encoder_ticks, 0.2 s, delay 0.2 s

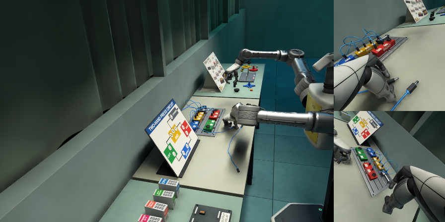R joints 113 116 -107 101 116 -60 -18, 501 -622 214, 1 0 -100, 94 34 1, 12, tips 16 30 122, 18 71 124, 7 47 80, -11 43 72. L joints 96 12 -99 96 48 -36 95, 513 -301 3, -20 -24 -95, -74 68 -1, 12, tips 16 -31 122, 18 -71 124, 7 -47 80, -11 -43 71. Torso joints 628. Base. Camera 636 1443 899, 17 -90 -40, -99 -14 -8
3339,3370,835,3196,3366,1364,1843,12,16,30,122,18,71,124,7,47,80,-11,43,72,3141,2184,920,3144,2595,1639,3129,12,16,-31,122,18,-71,124,7,-47,80,-11,-43,71,628,0,0,2048

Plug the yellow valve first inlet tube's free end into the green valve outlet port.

3339,3369,834,3194,3367,1364,1842,12,16,30,123,17,70,124,7,47,80,-11,43,71,3140,2182,917,3140,2597,1645,3123,6,17,-34,122,18,-65,123,7,-47,80,-11,-44,71,628,0,0,2048
